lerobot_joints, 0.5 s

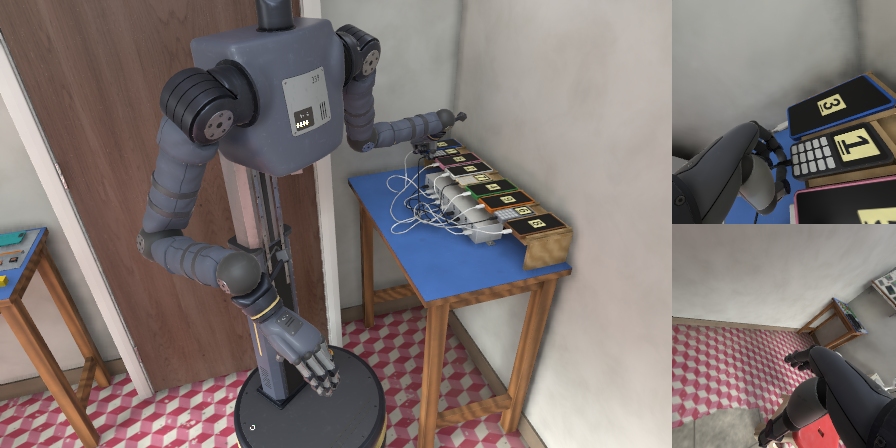R joints -28 13 17 131 28 -71 -14, 340 -300 169, 0 0 -100, 99 17 0, 96, tips 15 -12 123, 21 106 124, 4 106 125, -13 107 122, -28 104 102. L joints -19 23 65 78 -12 -90 97, 15 725 103, 0 10 -100, 94 -35 -4, 0, tips 12 -37 106, 19 -55 108, 7 -45 63, -10 -43 56, -22 -42 51. Torso joints 887. Base. Camera 752 -672 830, -55 64 -54, 78 62 -5
{"right_j1.pos": -27.6, "right_j2.pos": 13.2, "right_j3.pos": 16.9, "right_j4.pos": 131.4, "right_j5.pos": 28.5, "right_j6.pos": -70.6, "right_j7.pos": -13.8, "right_grip.pos": 100, "right_thumb_x.pos": 15.0, "right_thumb_y.pos": -12.1, "right_thumb_z.pos": 123.0, "right_index_x.pos": 21.1, "right_index_y.pos": 105.7, "right_index_z.pos": 124.2, "right_middle_x.pos": 3.9, "right_middle_y.pos": 106.4, "right_middle_z.pos": 125.3, "right_ring_x.pos": -12.6, "right_ring_y.pos": 106.8, "right_ring_z.pos": 121.6, "right_little_x.pos": -28.2, "right_little_y.pos": 104.4, "right_little_z.pos": 102.2, "left_j1.pos": -19.3, "left_j2.pos": 23.4, "left_j3.pos": 65.2, "left_j4.pos": 77.9, "left_j5.pos": -12.1, "left_j6.pos": -90.1, "left_j7.pos": 97.0, "left_grip.pos": 0, "left_thumb_x.pos": 12.5, "left_thumb_y.pos": -36.5, "left_thumb_z.pos": 105.7, "left_index_x.pos": 18.6, "left_index_y.pos": -55.0, "left_index_z.pos": 108.5, "left_middle_x.pos": 6.7, "left_middle_y.pos": -44.8, "left_middle_z.pos": 63.1, "left_ring_x.pos": -10.2, "left_ring_y.pos": -43.4, "left_ring_z.pos": 55.8, "left_little_x.pos": -21.7, "left_little_y.pos": -41.6, "left_little_z.pos": 51.2, "t1.pos": 886.8, "forward.pos": 0.0, "left.pos": 0.0, "turn_left.pos": 0.0}

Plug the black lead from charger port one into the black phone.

{"right_j1.pos": -27.5, "right_j2.pos": 13.2, "right_j3.pos": 16.9, "right_j4.pos": 131.4, "right_j5.pos": 28.4, "right_j6.pos": -70.6, "right_j7.pos": -13.8, "right_grip.pos": 100, "right_thumb_x.pos": 14.9, "right_thumb_y.pos": -12.0, "right_thumb_z.pos": 123.1, "right_index_x.pos": 21.1, "right_index_y.pos": 105.6, "right_index_z.pos": 124.3, "right_middle_x.pos": 3.9, "right_middle_y.pos": 106.3, "right_middle_z.pos": 125.3, "right_ring_x.pos": -12.6, "right_ring_y.pos": 106.7, "right_ring_z.pos": 121.6, "right_little_x.pos": -28.2, "right_little_y.pos": 104.3, "right_little_z.pos": 102.2, "left_j1.pos": -24.1, "left_j2.pos": 20.4, "left_j3.pos": 65.6, "left_j4.pos": 85.7, "left_j5.pos": -8.6, "left_j6.pos": -89.7, "left_j7.pos": 92.6, "left_grip.pos": 26, "left_thumb_x.pos": 14.7, "left_thumb_y.pos": -18.4, "left_thumb_z.pos": 106.2, "left_index_x.pos": 16.3, "left_index_y.pos": -74.2, "left_index_z.pos": 107.3, "left_middle_x.pos": 6.7, "left_middle_y.pos": -44.6, "left_middle_z.pos": 69.6, "left_ring_x.pos": -10.2, "left_ring_y.pos": -40.3, "left_ring_z.pos": 61.7, "left_little_x.pos": -21.3, "left_little_y.pos": -40.0, "left_little_z.pos": 56.1, "t1.pos": 886.9, "forward.pos": 0.1, "left.pos": 0.0, "turn_left.pos": 0.0}
